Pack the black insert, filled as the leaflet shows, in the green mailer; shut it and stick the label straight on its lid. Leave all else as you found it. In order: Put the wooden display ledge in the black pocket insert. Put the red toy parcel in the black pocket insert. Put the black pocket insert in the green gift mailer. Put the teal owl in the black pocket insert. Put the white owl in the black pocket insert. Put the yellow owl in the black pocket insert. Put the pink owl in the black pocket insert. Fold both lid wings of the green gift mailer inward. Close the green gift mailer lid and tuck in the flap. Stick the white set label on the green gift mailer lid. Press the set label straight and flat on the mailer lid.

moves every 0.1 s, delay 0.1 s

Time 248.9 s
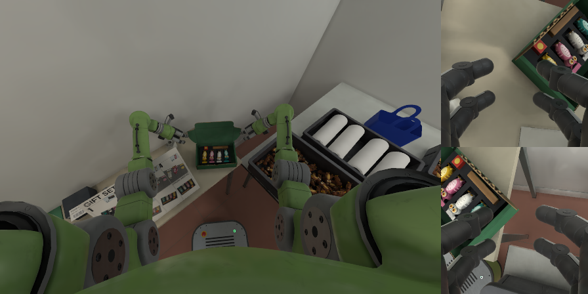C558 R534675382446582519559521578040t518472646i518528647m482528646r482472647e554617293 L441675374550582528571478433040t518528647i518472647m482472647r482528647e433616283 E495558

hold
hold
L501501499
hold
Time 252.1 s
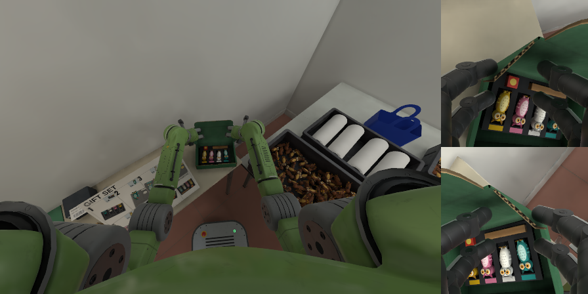C558 R516671376477582553595531492037t519472646i518524646m482528646r482472647e543622266 L459671371513582556592469525037t518529647i518476646m482472647r482528647e448621258 E495558

R506478484i500503501 L496478484500501501500i500496501
R504485490500500500500i500502501 L497486489
L499495496
Ri500501500
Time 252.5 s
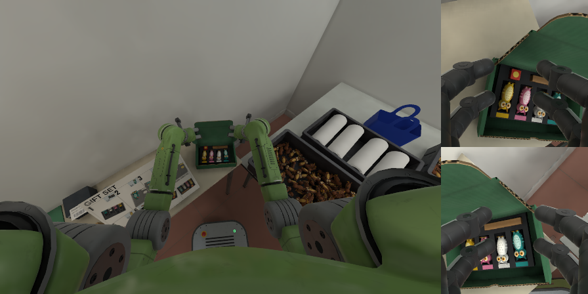C558 R518665373478582553595530493040t519472646i518528647m482528646r482472647e543621264 L458665367513582556592469524040t519528647i518473647m482472647r482528647e448620256 E495558

R500500501
hold
hold
R500498497 L500498497
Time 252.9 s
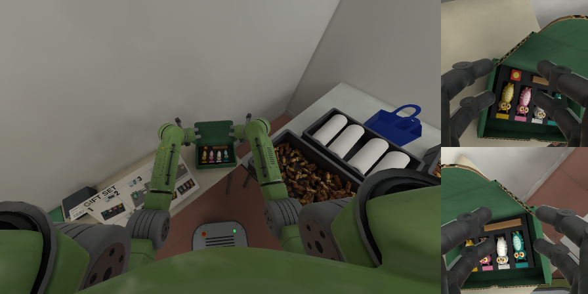C558 R518665372478582553595530493040t519472646i518528647m482528646r482472647e543620263 L458665367513582556592469524040t519528647i518472647m482472647r482528647e448620255 E495558

R500498497 L500498497
L500498498
hold
hold
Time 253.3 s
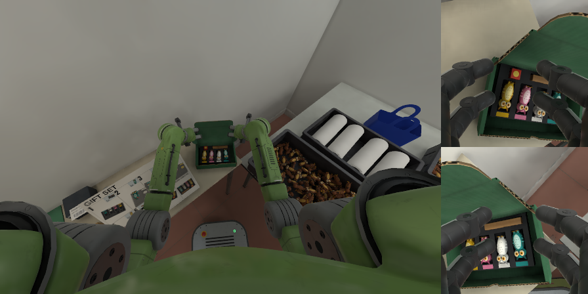C558 R518665372478582553595530493040t519472646i518528647m482528646r482472647e543620263 L458665367513582556592469524040t519528647i518472647m482472647r482528647e448620255 E495558

hold
R512496503500486500500t500505500i500495500m500496500r500505500e504501510 L493494501494510502500t500494500i500505500m500505500r500495500
R524493506500472500500e509500522 L485488504490520504500
R532491510504466501500i500495500m500496500r500505500 L478485507491527504500t500494500i500505500m500505500r500495500
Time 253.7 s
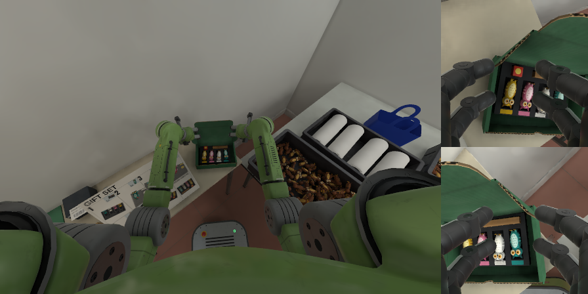C558 R522664374468582547595530511034t519475646i518525647m482525646r482475647e545621268 L456663368517586548595473513032t519524647i518475647m482475647r482525647e447617261 E495558

R532494511508465501500t500505500i500495500m500496500r500505500 L474488509495529502500t500499500i500501500m500502500r500499500
R529499511511466501500t500501500i500499500m500499500r500501500 L472495510499531501500t500490497i500513496m500514496r500486496
R523504510513467500500t500509497i500487496m500487496r500513496 L472502509503532500500t500498500i500502500m500503500r500497500
R517511509514469499500t500502500i500499500m500499500r500502500 L474510509507533499500t500493498i500510497m500510497r500490497
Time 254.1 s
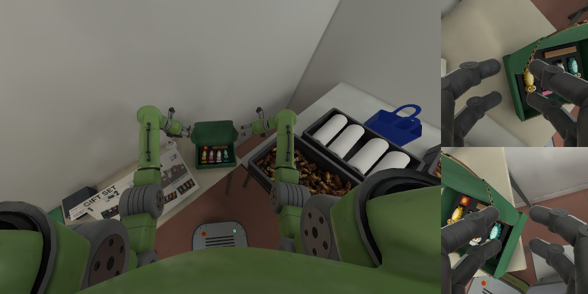C558 R533663378446576537577526559024t519479646i518520646m482521646r482480646e551620279 L445661371534588534593475472017t519516645i518484645m482484645r482516645e440613273 E495558

R512515509515470499500t500507498i500490497m500491497r500510497 L478515508509533498500t500504501i500496502m500496502r500504502
R507518509515471499500t500515495i500479491m500480492r500521491 L484520508512533498500t500503501
R504519510514472498500t500498501i500504501m500503501r500496501 L488522507514532498500i500495502
R501519509513473498500m500508504 L494523506515532499500
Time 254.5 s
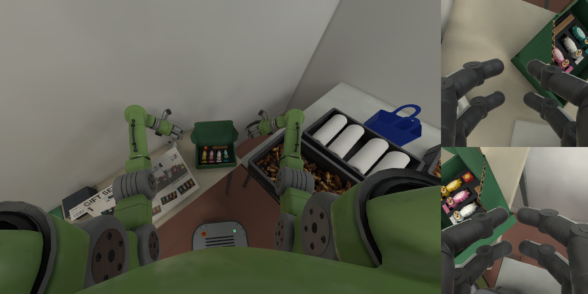C558 R536671382433570526545510589000t519491643i518505641m482508642r482494641e558620291 L438669374551581527568481429023t519520647i518481647m482481647r482519647e432614284 E495558

R498517507513474497500r500486505 L498521505517531499500m500499500r500501500
R496514506512475497500m500506502 L503518503518531498500
R493510504510476496500i500502501 L506514502518529498500
R490505503508480496500 L509508503516524498500
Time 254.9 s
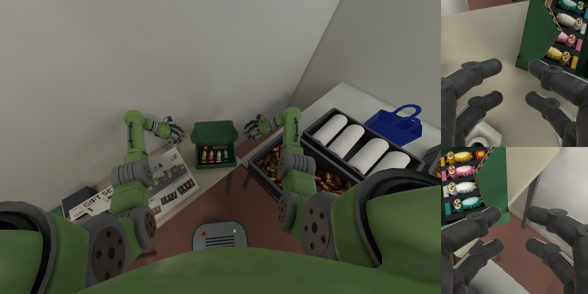C558 R535677385428569512510493599023t519481646i518520646m482520647r482480646e560616304 L439677376564574521530501405024t519520647i518480647m482480647r482520647e426615292 E495558

R487502502505485496500 L513504503512519498500
R484500502503492498500 L517501503507511499500
R481499501501497499500 L519500504
R480499499 L521499503
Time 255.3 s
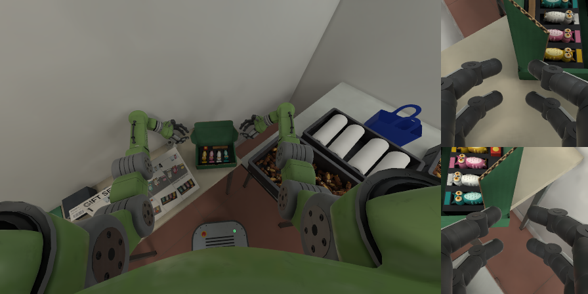C558 R528678385429571505495488599023t519481646i518520647m482520647r482480646e558614308 L446678378569571517512511401024t519520647i518480647m482480647r482520647e427614296 E495558

R480498498 L520498501
R480499495 L521499498
R480499493 L520499496
R486499495t500498501 L514499497
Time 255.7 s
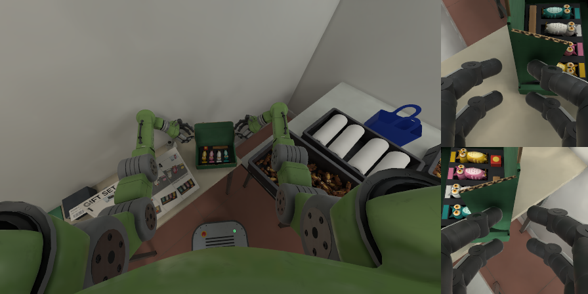C558 R520678385430571505495488599022t518482646i518520647m482520647r482480646e554616307 L454678378568571517512512401023t518519646i518480647m482480647r482520647e431615295 E495558

R494499497 L506499498
Rt500497501
Lt501502500
R498500499t500502500i500497500m500497500r500502500 L502499499t500498500i500503500m500503500r500497500
R495500499t500505500i500495500m500495500r500504500 L505499500t500496500i500505500m500505500r500495500
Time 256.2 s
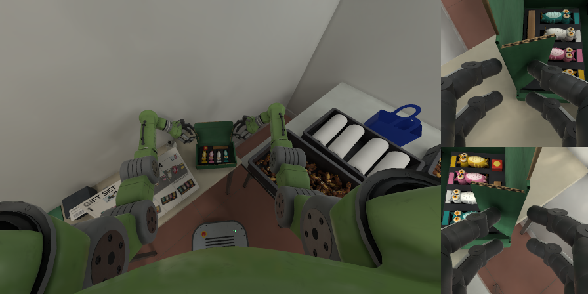C558 R519678384430571505494488599024t518480647i518520647m482520647r482480646e553616306 L455678378568571517512511401024t518520646i518480647m482480647r482520647e432616295 E495558

R491500499i500495500r500505500 L509499501i500505500m500505500r500495500
R488500499t501504500i500496500m500496500r500504500 L512500501t500501500i500501499m500501499r500499499
R487500500t501505498i500491497m500492497r500508497 L513500501t501496499i500508497m500508497r500492497
R487499500 L512500502t501495499i500510497m500509497r500491497
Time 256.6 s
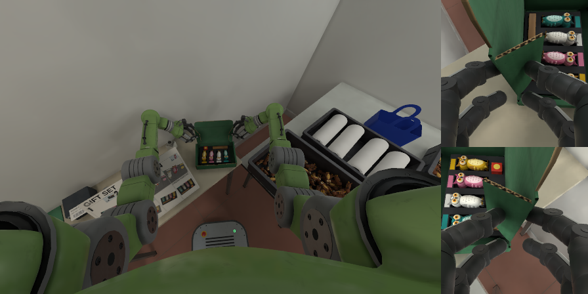C558 R516678384430571505494488599015t518485646i518516647m482515646r482485646e551616306 L459678379568571517512511401018t518517646i518483647m482485646r482515646e434616295 E495558

R488499499t500505498i500489496m500492497r500508497 L511499502t501494498
Rt500506498i500490496m500494498r500506498 L508499500t500494498m500506498r500494498
R496499498t500507498i500490496m500494498r500505498 Lt500494498i500507498m500506498r500494498
Rt500507498i500491497m500495498r500505498 Lt500494498i500507497m500507497r500492497
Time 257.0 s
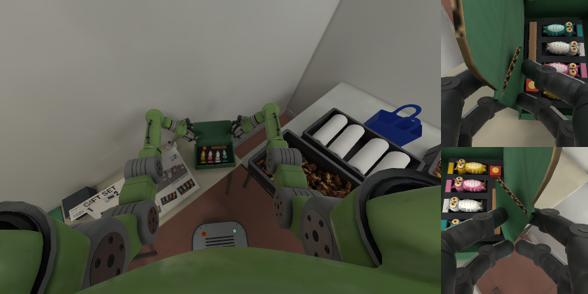C558 R512678384430571505495488599006t518488645i518510645m482507643r482493643e550617306 L462678380568571517513511401007t518512645i518489645m482491644r482509644e435616295 E495558

Rt500507498i500491497m500494498r500506498 Li500508497m500508497r500491496
Rt500507497i500490496m500492497r500508497 Lt500495498i500509496m500509496r500491496
Rt500507497i500490497r500508497 Lt500494497i500510496m500510495r500489495
Rt500505499i500494499m500496499r500504499 Lt500495498i500509497m500509496r500490496
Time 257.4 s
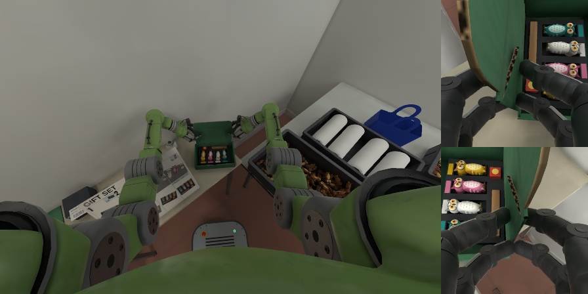C558 R512678384430571505495488599001t518490645i518508644m482505643r482494643e550617306 L462678380568571517513511401004t518510644i518490645m482492644r482508644e435616295 E495558

Rt501502500i500497500m500499500r500501500 L500498499501500500500t500497499i500505499m500506498r500493498
Rt501501500i500499501m500501501r500499501 Lt500498499i500504499m500504498r500495498
Rt501500500i501500500m500502501r500498501 Lt500499499i500502499m500503499r500496498
Ri500501500m500503501r500497501 L501499499t500500501i501500500m500501500r500498499
Rt500499500m500503501 Lt500501501i500499501m500500501r500499500
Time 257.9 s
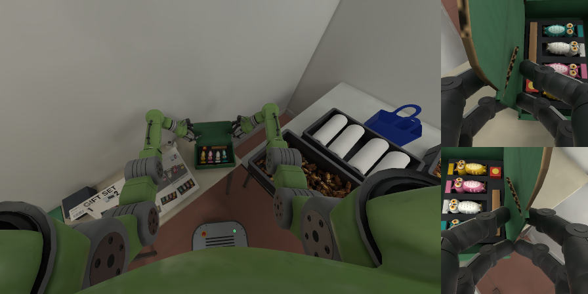C558 R512678384429571505495488599005t518489646i518510646m482507645r482492645e550617306 L462678380568571517513512402006t518511645i518490645m482492644r482509644e435616295 E495558

Rm500501501 Li501500500m500501500
R501499498m500499500r500501500 L500498497t500499499m500501499
R502499496i500499500 L499499496t500500499i500501499m500501499r500500499
R502499495t500499500i500500499m500500499r500500499 L498499495t500501499i500500499m500500499r500501500
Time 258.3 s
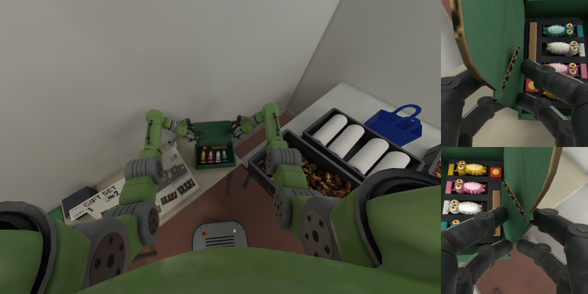C558 R512678384429571505495488599009t518487646i518512646m482509645r482490645e550617305 L462678380568571518513512402009t518512645i518488646m482490645r482509645e435617294 E495558

R502498495i500500499m500502500r500498500 L498498495t500501499i500499499m500499499r500502499
R503498495t500498500i500500499m500503500r500497500 L498498495t500502499i500498499m500498499r500503500
R503499495t500494500i500505500m500509501r500492501 L498498495t500507500i500492500m500491500r500509501
R503499495t500487500i500512499m500515501r500486501 L498498494t500515501i500484500m500482501r500516502
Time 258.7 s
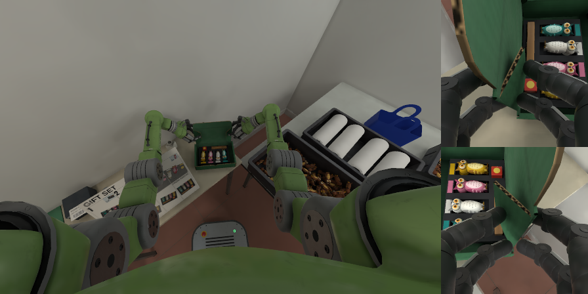C558 R513678383430571505495488599015t518485646i518516647m482510645r482489645e551618304 L461678378568571518513512402015t518516645i518485645m482488645r482511644e435617293 E495558

R503498495t500479499i500519498m500519501r500481501 L498498494t500522501i500478500m500476501r500520502
R503498494t500474499i500523499m500521501r500479502 L498498494t500527500i500481501m500479502r500521502
R502498494t500476498i500515500m500517500r500483501 L498499494t500518500m500487501r500515501
R502498495t500492500i500507501m500511500 L498499494t500503500
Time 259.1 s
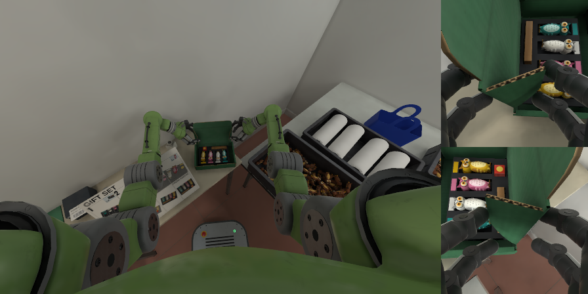C558 R514678381430571505495488599060t518460646i518536646m482531647r482469647e551619302 L460677376568571518513512402062t518542646i518464646m482464646r482533647e435618291 E495558

R502499495t500504501 L498498495t500494501r500504500
R503499495 L498499495
R503499496t500505501i500499500 L499499495e500503499
R502498496 L499499496e500503499
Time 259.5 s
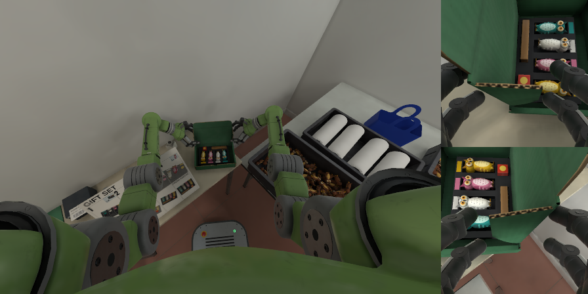C558 R515677380430571505495488599064t518459646i518540647m482539646r482461647e551619300 L460677375568571518513512402063t518540647i518461647m482461647r482539647e435619289 E495558

R501499496t500501500 L499499496e500502499
R501499497 Le499500501
hold
hold
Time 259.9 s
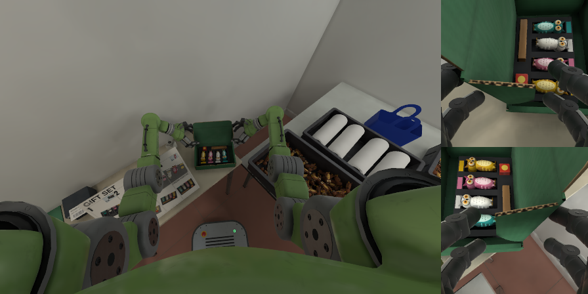C558 R516677379429571505495488599062t518461646i518539647m482539646r482461647e551619300 L459677374568571518513512402062t518539647i518461647m482461647r482539647e435620288 E495558

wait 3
R500499499
hold
hold
R510499500 L489499498
R520499501 L479499497
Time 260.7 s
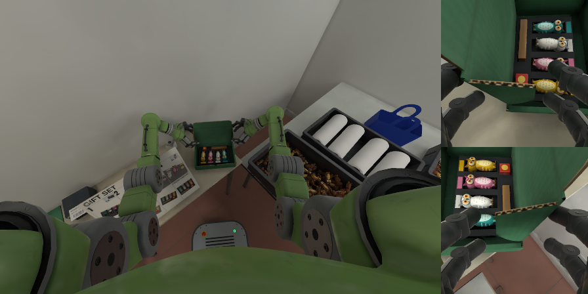C558 R517677379430571505495488599062t518461646i518539647m482539646r482461647e552619300 L458677374568571518513512402062t518539647i518461647m482461647r482539647e434619289 E495558

R526499501 L474499496
R526500501 L474499496
R526499501 L474499497
R524499500 L476499497
